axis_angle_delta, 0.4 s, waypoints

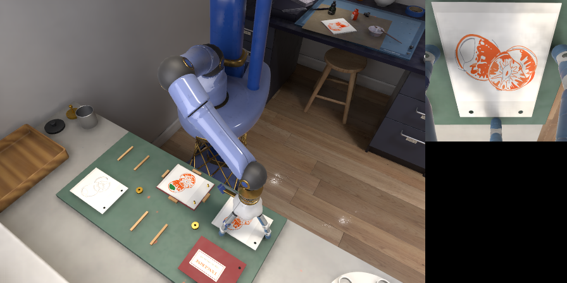R 483 271 35, -1 0 -100, -71 70 0, 142, tips 0 -82 147, 71 41 147, -71 41 146. Base. Camera 965 325 949, -63 -21 -75, -33 95 0

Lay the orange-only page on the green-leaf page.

position: 0.0 0.0 -0.5; rotation: 0.29 -0.96 -0.02 0.2; gripper: 13.9; thumb: 0.0 0.5 0.0; index: -0.4 -0.2 0.0; middle: 0.5 -0.3 0.0
base: 0.0 0.0 0.0
